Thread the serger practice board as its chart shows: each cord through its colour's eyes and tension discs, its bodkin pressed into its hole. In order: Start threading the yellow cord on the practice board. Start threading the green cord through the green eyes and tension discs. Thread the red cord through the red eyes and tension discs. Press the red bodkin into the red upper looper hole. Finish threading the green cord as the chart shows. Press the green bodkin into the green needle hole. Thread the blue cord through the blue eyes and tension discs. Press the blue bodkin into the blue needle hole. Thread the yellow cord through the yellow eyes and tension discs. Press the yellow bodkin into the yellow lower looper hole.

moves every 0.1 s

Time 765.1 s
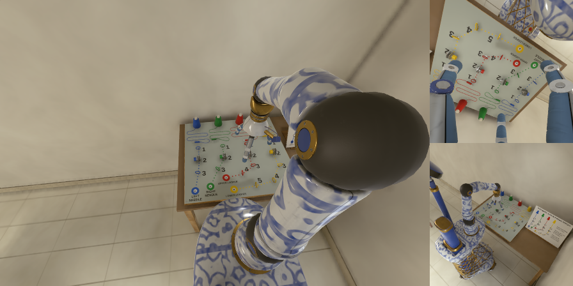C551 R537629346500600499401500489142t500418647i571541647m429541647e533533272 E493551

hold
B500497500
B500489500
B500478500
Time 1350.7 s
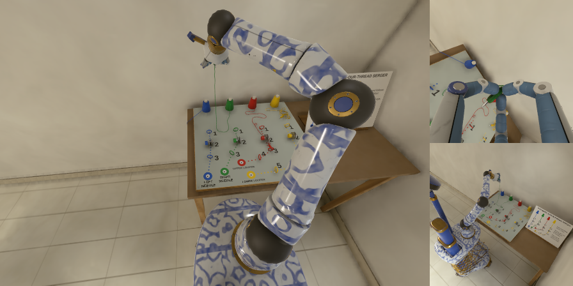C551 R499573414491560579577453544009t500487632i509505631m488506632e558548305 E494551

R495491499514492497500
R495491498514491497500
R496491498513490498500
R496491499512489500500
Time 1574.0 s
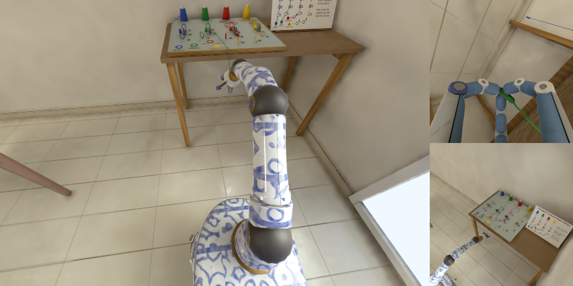C551 R520624454489570571489428569010t500488632i511506632m488506632e534565330 E494551

R501493483493500499500
R501494484493500499500
R501494486494500499500
R500496492
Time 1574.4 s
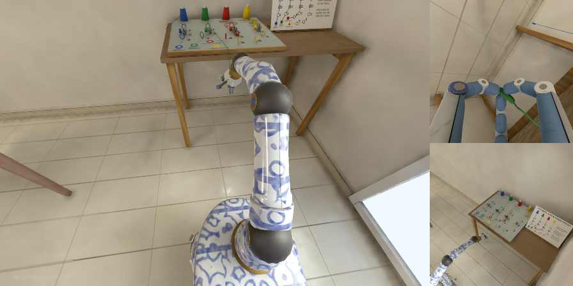C551 R520621447490576564489435575010t500488632i511506632m488506632e534561326 E494551

hold
hold
hold
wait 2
R501498500
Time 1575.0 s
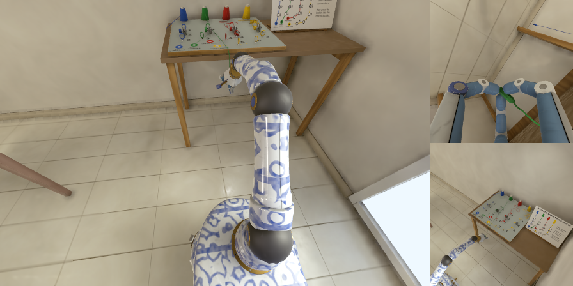C551 R520621446490577564489436576010t500488632i511506632m488506632e534561326 E494551

R501495500e502495500
R500492499e502491500
R500489499e501488500
R500486500e500486501
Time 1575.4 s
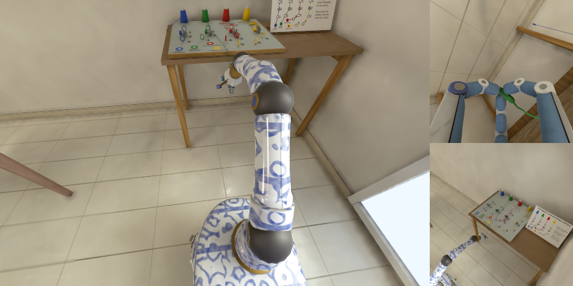C551 R521621446490577564489436576010t500488632i511506632m488506632e534561326 E494551

R500482500e500483501
R499480500e500481500
R500477500e499480500
R500476500e499480500
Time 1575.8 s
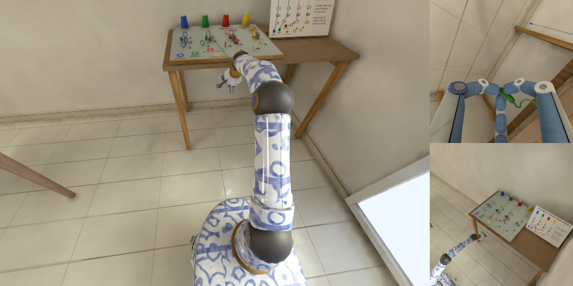C551 R521620446490576564489436576010t500488632i511506632m488506632e534561326 E494551

R500477500e500480500
R500480500e500480500
R500480500e500480500
R500479500e500480500
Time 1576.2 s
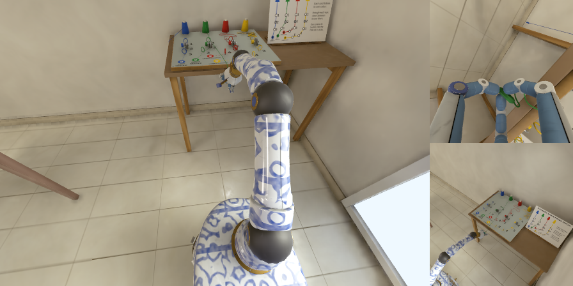C551 R520619446490577564489436576010t500488632i511506632m488506632e534561326 E494551

R500481500e500480500
R500481500e500480500
R500479500e500480500
R500479499e500480500
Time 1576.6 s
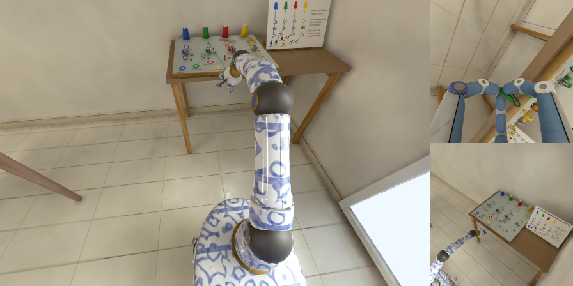C551 R520619446490577564489436576010t500488632i511506632m488506632e534561326 E494551

R500481500e500481500
R500482500e500481501
R500481500e500480500
R500479500e500480500
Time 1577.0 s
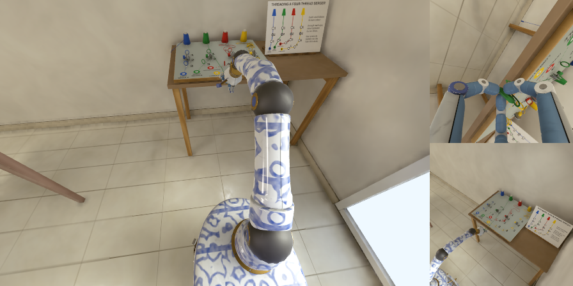C551 R520619446490577564489436576010t500488632i511506632m488506632e534561326 E494551

R500479500e500480500
R500480500e500480500
R500480500e500480500
R500480500e500480500
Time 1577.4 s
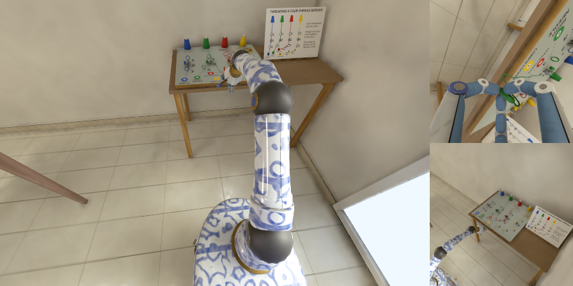C551 R520619446490577564489436576010t500488632i511506632m488506632e534561326 E494551

R500480500e500480500
R500479500e500480500
R500479499e500480500
R500482499e500481500
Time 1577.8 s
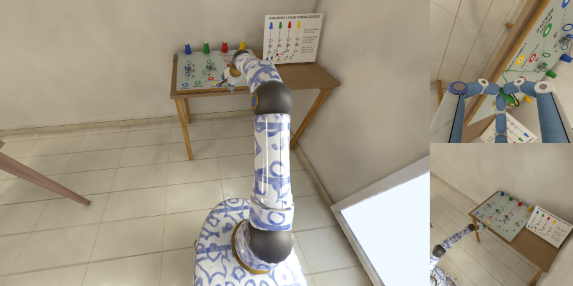C551 R520619446490577564489436576010t500488632i511506632m488506632e534561326 E494551

R500483500e500482501
R500482500e500481501
R500479500e500480500
R501479500e500480500
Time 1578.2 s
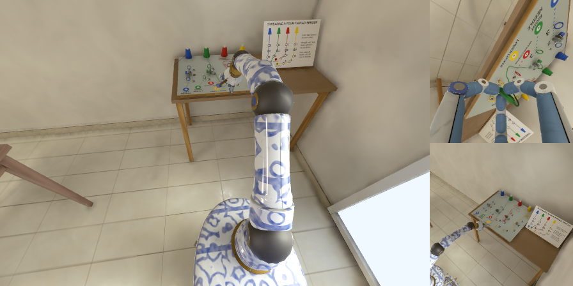C551 R520619446490576564489436576010t500488632i511506632m488506632e534561326 E494551

R500479500e500480500
R500479500e500480500
R500481500e500480500
R500480500e500480500
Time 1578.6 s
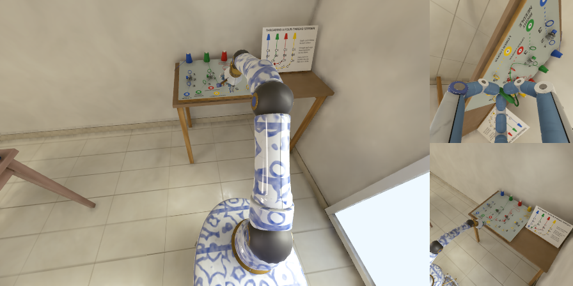C551 R520619446490576564489436576010t500488632i511506632m488506632e534561326 E494551

R500480500e500480500
R500479500e500480500
R500480500e500480500
R500480500e500480500
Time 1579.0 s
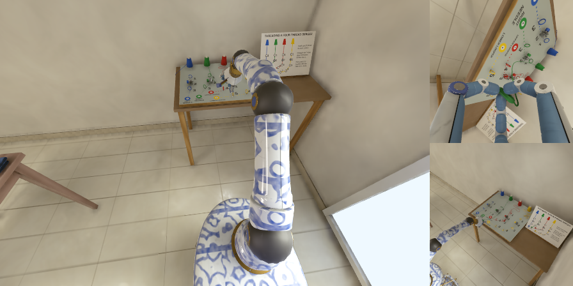C551 R520619446490577564489436576010t500488632i511506632m488506632e534561326 E494551

R500480499e500480500
R500480500e500480500
R500480500e500480500
R500482500e500480500
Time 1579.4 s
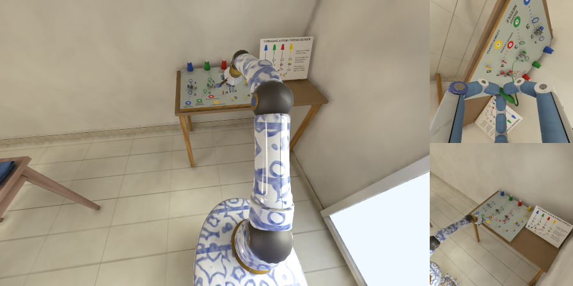C551 R520619446490577564489436576010t500488632i511506632m488506632e534561326 E494551

R500484500e501481501
R500488500e501484501
R501491500e500489500
R501494500e500494500
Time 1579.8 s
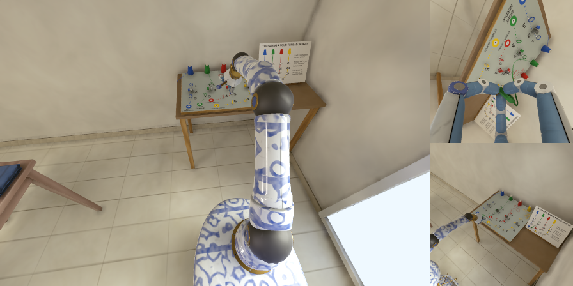C551 R521621446490577564489436576010t500488632i511506632m488506632e534561326 E494551

Re500498500
hold
hold
hold
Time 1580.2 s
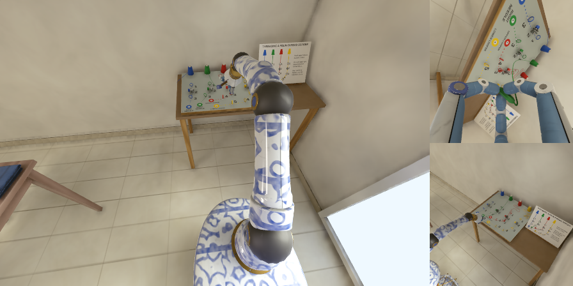C551 R521621446490577564489436576010t500488632i511506632m488506632e534561326 E494551

hold
R500499499
hold
R500499498 B502500500
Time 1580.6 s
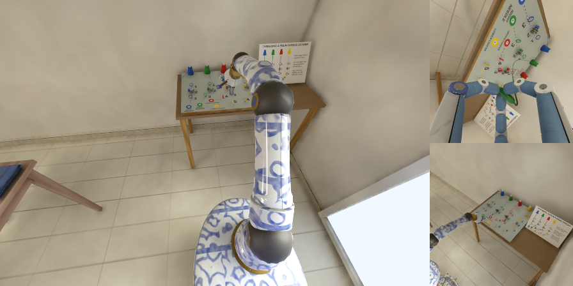C551 R521621446490576564489436576010t500488632i511506632m488506632e534561326 E494551

R501499497 B503500500
R501500496 B504501500
R501499494 B505501500
R501499494 B506501500
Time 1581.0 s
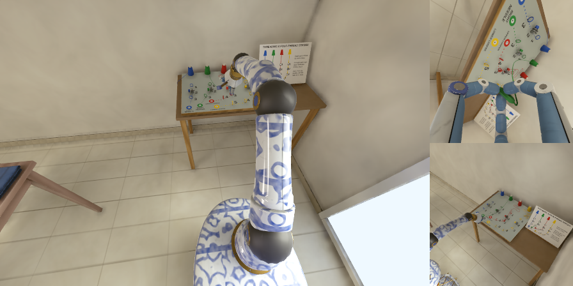C551 R521621444490576564489435576010t500488632i511506632m488506632e535559324 E494551

R502500493 B507501500
R502500492 B508501500
R502499492 B509501500
R503500491 B510501500
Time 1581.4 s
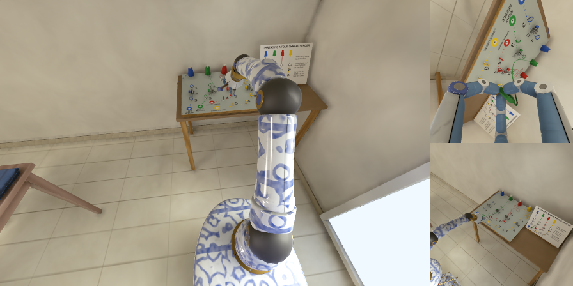C551 R522621440490576564489435575010t500488632i511506632m488506632e535556321 E494551

R503500489 B511501500
R503499489 B512502500
R503499488 B512502500
R503499488 B513502500
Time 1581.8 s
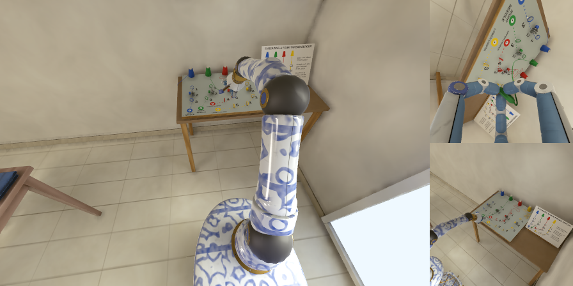C551 R523621435490576564489435575010t500488632i511506632m488506632e537552317 E494551

R504500486 B514502500
R503500486 B514502499
R503500486 B515501499
R504499485 B516502500
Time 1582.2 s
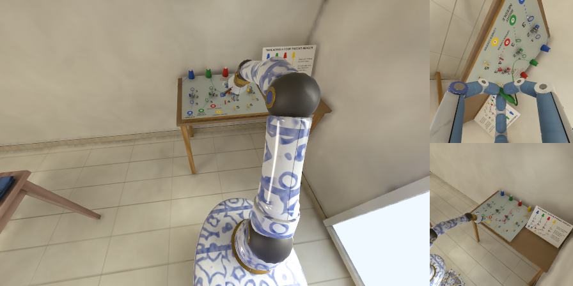C551 R525621429490576564489435575010t500488632i511506632m488506632e537549312 E494551

R504500486 B516502500
R503500484 B516502500
R505499484 B516502500
R504499485 B516502500
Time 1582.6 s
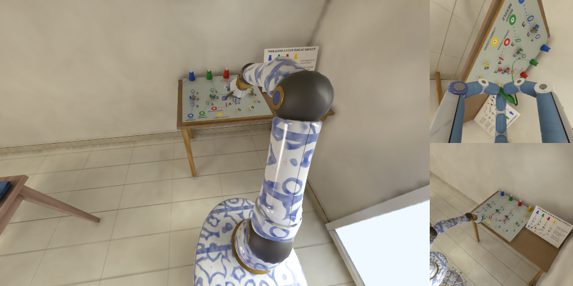C551 R526621422490576564489435575010t500488632i511506632m488506632e538545306 E494551

R504500484 B517502500
R505500484 B517502500
R504500484 B517502500
R504499483 B517503500
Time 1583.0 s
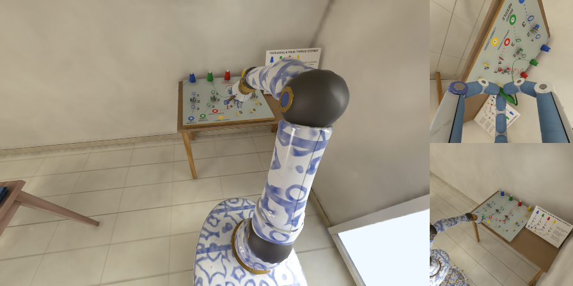C551 R528621415490576564489435575010t500488632i511506632m488506632e539542300 E494551

R504499484 B517503500
R504500485 B516502500
R504500485 B516502499
R504500484 B516502499
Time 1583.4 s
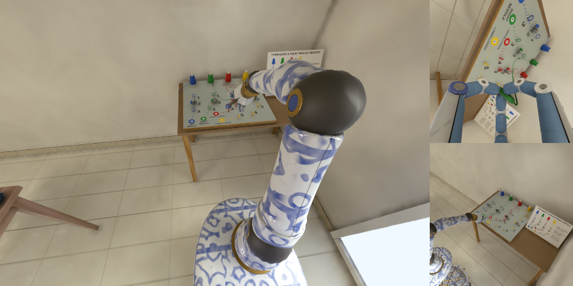C551 R530621408490576564489435575010t500488632i511506632m488506632e540539294 E494551

R503500485 B516502500
R504499486 B515502500
R504500486 B515502500
R504500486 B514502500
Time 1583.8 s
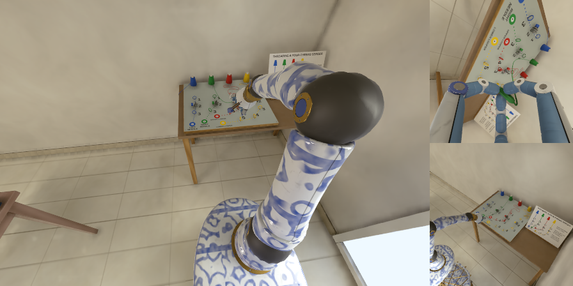C551 R531621402490576564489435575010t500488632i511506632m488506632e540537289 E494551

R503500488 B513501500
R503499488 B513501500
R504500489 B512502500
R503500490 B511502500
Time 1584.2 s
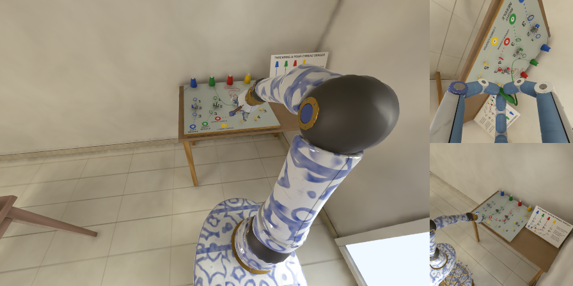C551 R533621396490576564489435576010t500488632i511506632m488506632e540535284 E494551

R502499489 B510501500
R502500491 B510501500
R502500492 B509501500
R502500493 B508501500
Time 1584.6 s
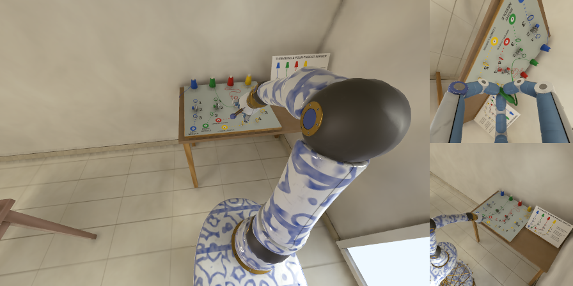C551 R533621392490576564489436576010t500488632i511506632m488506632e539534281 E494551

R503499493 B507501500
R501499495 B506501500
R501500496 B504501500
R501500496 B503500500
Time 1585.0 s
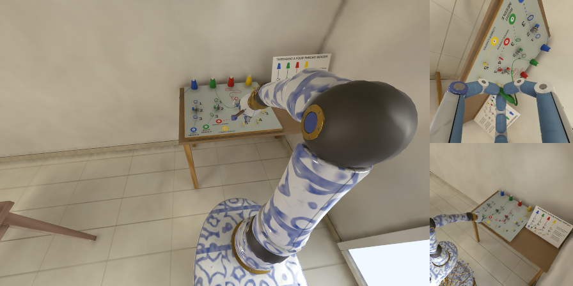C551 R534621390490576564489436576010t500488632i511506632m488506632e538534279 E494551

R501500497 B503500500
R501500499
hold
R500499499
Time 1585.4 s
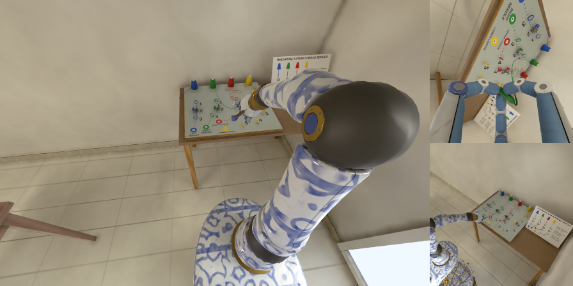C551 R534621390490577564489436576010t500488632i511506632m488506632e538534279 E494551

hold
hold
hold
R496495504
R492489508
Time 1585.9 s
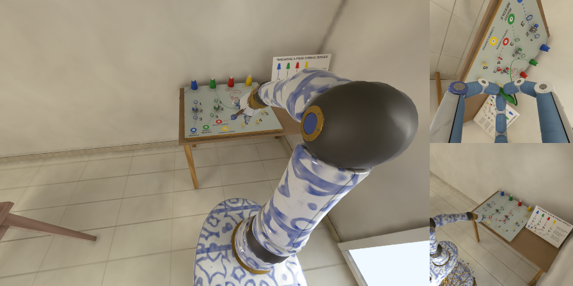C551 R533619391490576564489436576010t500488632i511506632m488506632e538534279 E494551

R487485511499500500500
R483481513
R480478514499501500500
R477475514499501500500
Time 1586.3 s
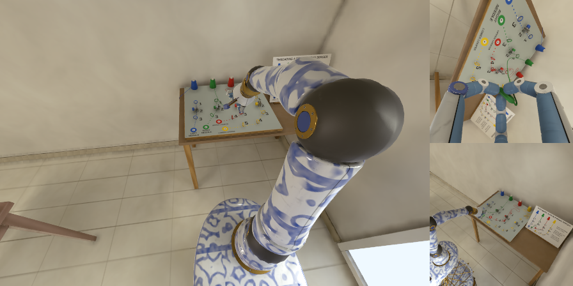C551 R525611397491578562489437577010t500488632i511506632m488506632e536534281 E494551

R475474514498501500500
R474474514498501500500
R474475514
R474475514499501500500
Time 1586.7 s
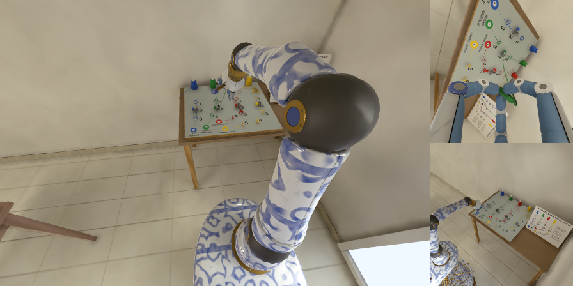C551 R514599403492579560490439579010t500488632i511506632m488506632e535535286 E494551

R474475513498501500500
R474474513498501500500
R473474513498501500500
R473475512498501499500
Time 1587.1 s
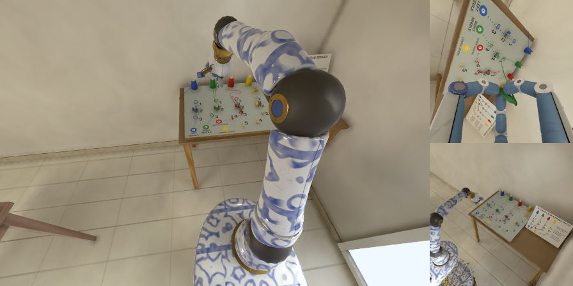C551 R503588409493582557491442581010t500488632i511506632m488506632e532538294 E494551

R474476512498501499500
R474476512
R476478511499500500500
R479481509498501500500
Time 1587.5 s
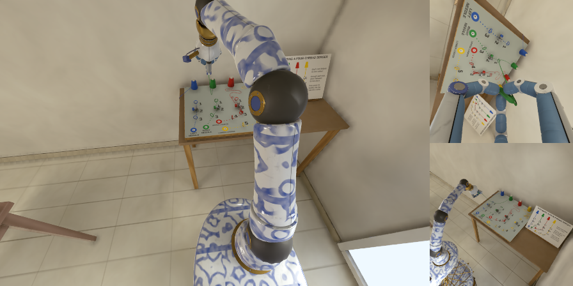C551 R492578414495583555492445583010t500488632i511506632m488506632e526544305 E494551

R483485507
R487489505
R493493503500500500500
hold
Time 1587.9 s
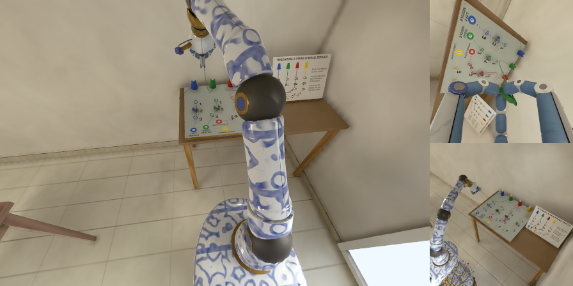C551 R487574416495584554493446584010t500488632i511506632m488506632e521549312 E494551

hold
hold
hold
hold
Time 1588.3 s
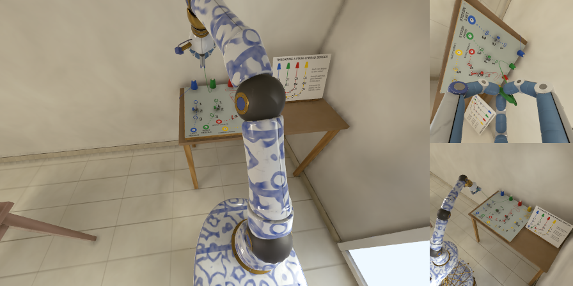C551 R487574416495584554493446584010t500488632i511506632m488506632e521549312 E494551

B501500500
B502500500
B504500500
B505501500
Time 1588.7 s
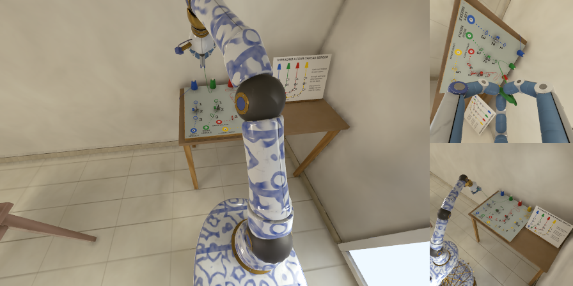C551 R487574416495584554493446584010t500488632i511506632m488506632e521549312 E494551

B506501500
B507501500
B509501500
B510501500
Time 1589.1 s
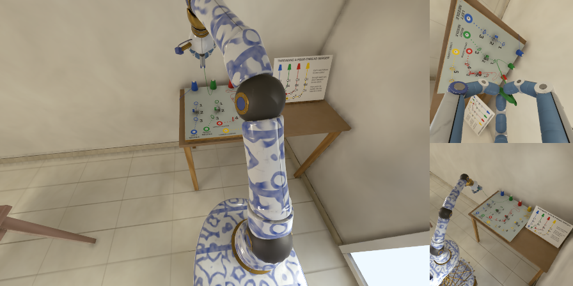C551 R487574416495584554493446584010t500488632i511506632m488506632e521549311 E494551

B510501500
B510501500
B510501500
B510501500
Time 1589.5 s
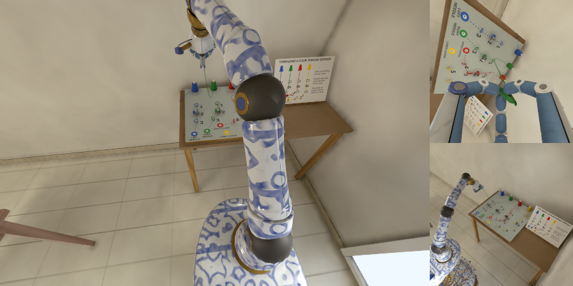C551 R487574416495584554493446584010t500488632i511506632m488506632e521549311 E494551

B509501500
B508501500
B507501500
B507501500
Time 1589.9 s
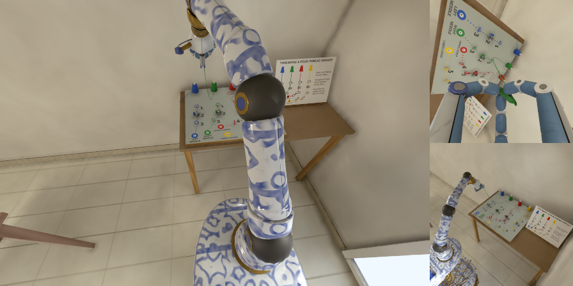C551 R487574416495584554493446584010t500488632i511506632m488506632e521549311 E494551

B505501500
B503500500
B502500500
hold
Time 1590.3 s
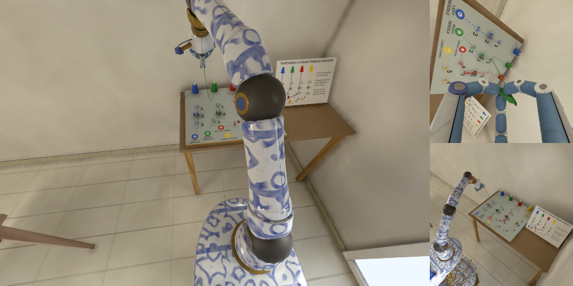C551 R487574416495584554493446584010t500488632i511506632m488506632e521549312 E494551

B501500500
B503500500
B505501500
B506501500
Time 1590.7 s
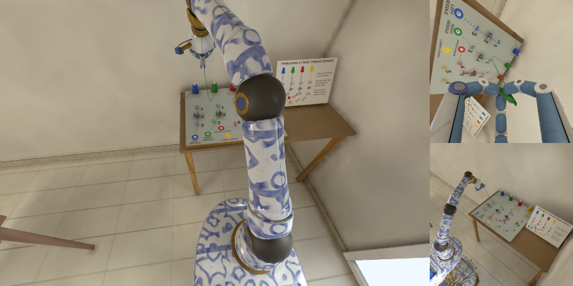C551 R487574416495584554493446584010t500488632i511506632m488506632e521549311 E494551

B507501500
B508501500
B509501500
B509501500
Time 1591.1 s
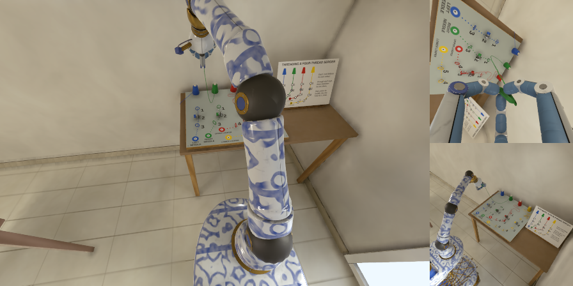C551 R487574416495584554493446584010t500488632i511506632m488506632e521549311 E494551

B510501500
B510501500
B510501500
B510501500
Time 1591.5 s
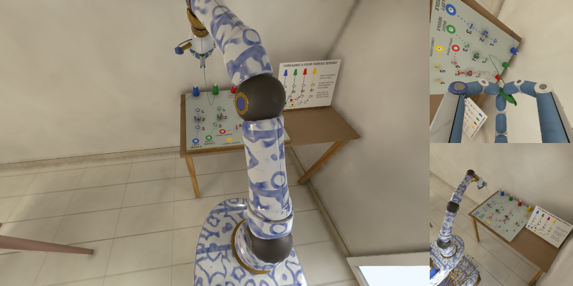C551 R487574416495584554493446584010t500488632i511506632m488506632e521549311 E494551

B509501500
B508501500
B507501500
B505501500
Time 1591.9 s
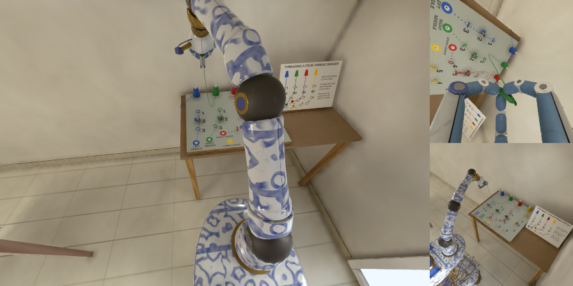C551 R487574416495584554493446584010t500488632i511506632m488506632e521549311 E494551

B504500500
hold
B501500500
B501501500
